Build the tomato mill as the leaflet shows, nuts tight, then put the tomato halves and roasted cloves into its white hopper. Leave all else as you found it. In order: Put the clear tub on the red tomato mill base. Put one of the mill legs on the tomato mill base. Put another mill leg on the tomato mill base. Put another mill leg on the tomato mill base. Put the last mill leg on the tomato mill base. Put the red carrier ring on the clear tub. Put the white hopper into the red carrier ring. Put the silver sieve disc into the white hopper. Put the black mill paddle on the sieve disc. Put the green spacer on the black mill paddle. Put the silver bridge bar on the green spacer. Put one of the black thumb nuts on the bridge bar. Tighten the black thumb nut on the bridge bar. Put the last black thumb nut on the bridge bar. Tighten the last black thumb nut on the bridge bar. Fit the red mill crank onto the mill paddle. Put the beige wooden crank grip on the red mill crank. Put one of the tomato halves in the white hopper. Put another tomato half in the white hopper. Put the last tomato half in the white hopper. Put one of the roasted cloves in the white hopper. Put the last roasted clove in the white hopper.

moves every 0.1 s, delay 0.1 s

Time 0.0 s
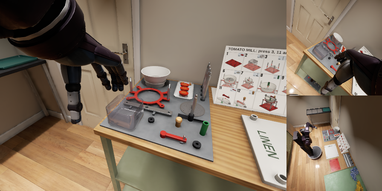C532 R473531298500600500530500595080t513490603i518589604m503589605r489590602l476588586e529485248 E518532

hold
R500498500
R500493500e500493500
R499486500e500485500
R499480500e500479500
R499476500e500478500
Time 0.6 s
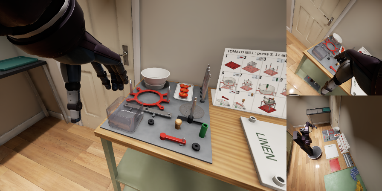C532 R473531298500600500530500595080t513490603i518589604m503589605r489590602l476588586e529485248 E518532

R500472500e500478500
R500475500e500478500
R500478500e500478500
R499479500e500479500
R499478500e500479500
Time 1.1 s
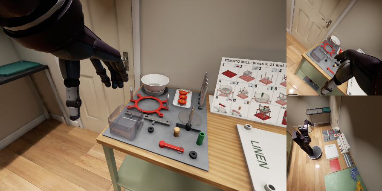C532 R473529298500600500530500595080t513490603i518589604m503589605r489590602l476588586e529485247 E518532

R499480500e500479500
R500480500e500479500
R500480500e500479500
R500480500e500479500
R500480500e500479500
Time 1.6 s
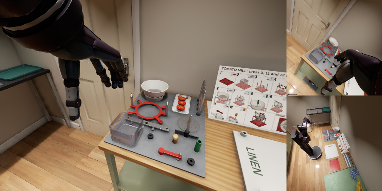C532 R473530298500600500530500595080t513490603i518589604m503589605r489590602l476588586e529487247 E518532

R500484500e500480501
R499489501e500483501
hold
hold
R500500500
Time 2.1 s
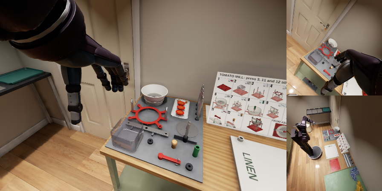C532 R473532299500600500530500595080t513490603i518589604m503589605r489590602l476588586e529485248 E518532

hold
hold
E496501
E476507
E445515
E415523
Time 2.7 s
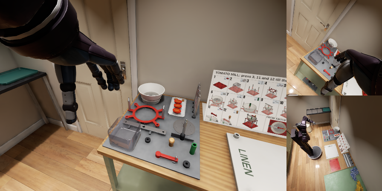C534 R467531297500600500522500598080t513490603i518589604m503589605r489590602l476588586e527485251 E513534

E398528
E401527
E426520
hold
hold
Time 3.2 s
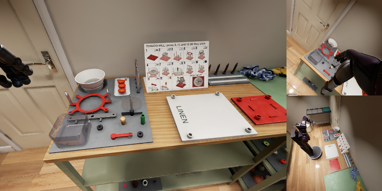C541 R441528279500600500477500597080t513490603i518589604m503589605r489590602l476588586e514482264 E487541

hold
hold
hold
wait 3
R500501499497501502500
R499502497491503505500
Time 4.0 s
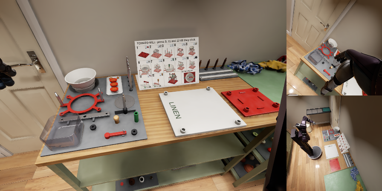C541 R440528278499600500475500597080t513490603i518589604m503589605r489590602l476588586e514482264 E486541

R499502495485506509500
R499501493479509513500e513503516
R499499490472513516500e518504520
R498495489465516518500e521507526
R498489490459520519500e525510531
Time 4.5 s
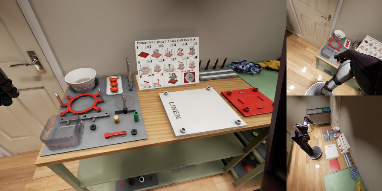C541 R438528272471587460490539591080t513490603i518589604m503590605r489590602l476588586e521484275 E486541

R499482493452525520500e529514534
R500473499445529519500e533519537
R503465509437533517500e536524538
R507459522430535513500
R512457538424536510500
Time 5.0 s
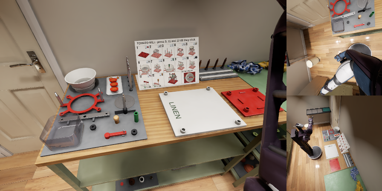C541 R437513272425517436500597526080t513490603i518589604m503590605r489590602l476588586e535492289 E486541

R518459555418536507500
R526466571412533504500
R534477584407530504500
R541490593405528505500
R547504595405526506500
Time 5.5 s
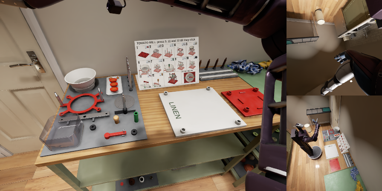C541 R450494310408467523468527409080t513490603i518589604m503590605r489590602l476588586e557513305 E486541

R548516588411526508500
R545525575424527507500
R540532559438527503500e522513491
R535535544450526497500e515504491
R533539532457524492500e511499491
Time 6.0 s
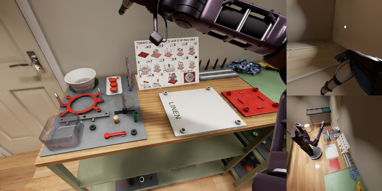C541 R476510354438540568437423488080t513490603i518589604m503590605r489590602l476588586e575529303 E486541

R533542520462522488500e509496491
R535543510466520485500
R534541500468517484500
R533538492470514485500
R531534486472511485500e505493492
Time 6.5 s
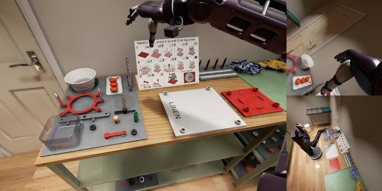C541 R495534358474588541429454553080t513490603i518589604m503590605r489590602l476588586e579527299 E486541

R528528482475508486500e504492492
R524522480479506488500e503494493
R520517481482504490500e503497495
R516512483485503492500e502497496
R511508487489502494500
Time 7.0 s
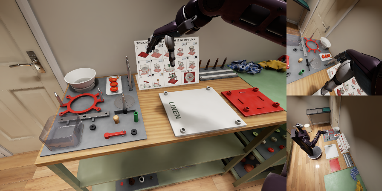C541 R509545348496600507430492571080t513490603i518589604m503590605r489590602l476588586e581524295 E486541

R507505491493501495500
R503502495496501497500
hold
R499499499500500500500
hold
hold
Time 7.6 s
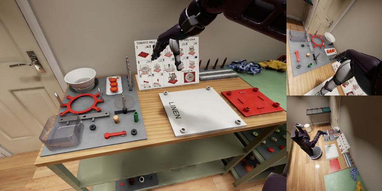C541 R511547345500600500430500572080t513490603i518589604m503590605r489590602l476588586e581524295 E486541

hold
hold
R498499498
R497499498
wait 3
B501502504
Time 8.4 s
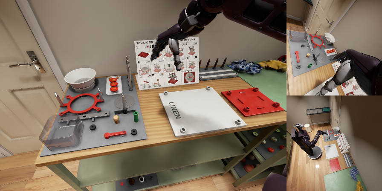C541 R511547345500600500430500572080t513490603i518589604m503590605r489590602l476588586e581524295 E486541

B502509517
B504519535
B505526549
B506528553
B505525548
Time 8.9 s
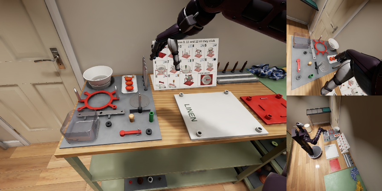C541 R510547345500600500430500572080t513490603i518589604m503590605r489590602l476588586e581523295 E486541

R503500499 B504517533
hold
hold
hold
hold
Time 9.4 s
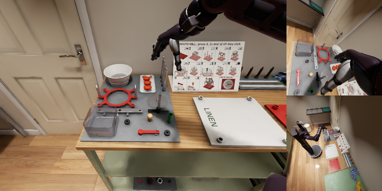C541 R511547345500600500430500572080t513490603i518589604m503590605r489590602l476588586e581524295 E486541

hold
hold
hold
hold
R491509498500496501500t500506501i500494501m500493500r500493500l500495503
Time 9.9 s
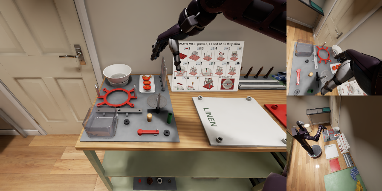C541 R511547345500600500430500572080t513490603i518589604m503590605r489590602l476588586e581524295 E486541

R480519498501491502500t500511501i500488501m500488500r500488500l500491504
R472528498501486503500t500512501i500487501m500488500r500488500l500491504
R468532498502484504500t500512500i500489500m500488500r500488500l501492504
R467535498502484504500t500512500i500489500m500488500r500488500l500489502
R467535497502483504500t500512500i500489500m500488500r500488500
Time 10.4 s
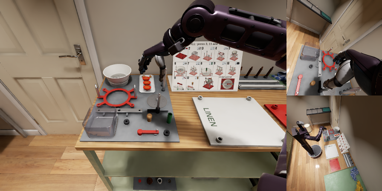C541 R497561344494600502416494553054t513506605i518572606m503573605r490573602l477575591e577530301 E486541

R466535497502483504500t500502500i500501500m500499500r500495500e487515516
R466535497501483504500t501514498i500495499m500497499r500495500l500496500e483515517
R466535497501483504500t500503500i500496500m500496500r500496500l500496500e481519518
R466536498502483505500t500504500i500495500m500495500e480523518
R466535498502483505500i500499500m500498500r500498500
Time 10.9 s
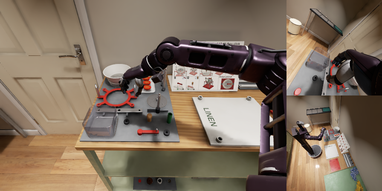C541 R479580343487599501404487524035t513516604i518564605m503565605r490563602l477566592e568539311 E486541

R467535497502483504500t501518496i500491498m500496499
R467534497502484504500t500501500i500499500m500499500
R470532498501485504500t501512497i500492499m500496499
R478527498501489503500t499491502i500503501m500500501
R487521498501494502500
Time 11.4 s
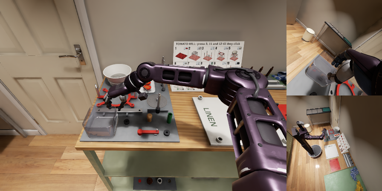C541 R464598342480598498402480496022t513525603i518558605m503561604r490563602l476565592e555554318 E486541

R495511498501498501500
R498504498t500496500i500502500m500501500
hold
hold
hold
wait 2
